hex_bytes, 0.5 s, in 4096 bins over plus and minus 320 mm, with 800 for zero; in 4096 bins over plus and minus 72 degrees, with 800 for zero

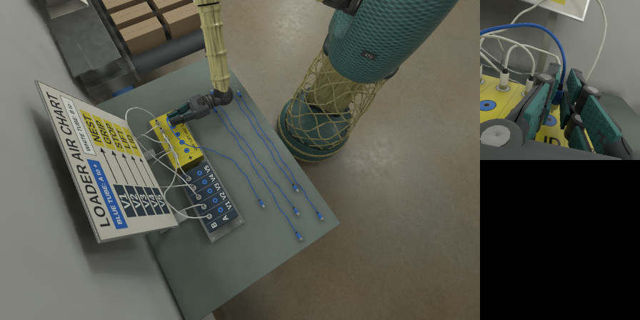R -234 876 491, -86 0 -51, -51 -1 86, 12. Base. Camera 1809, 4 94 34, 100 -4 0

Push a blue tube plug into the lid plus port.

7AC8037FF800800800FF3800800800
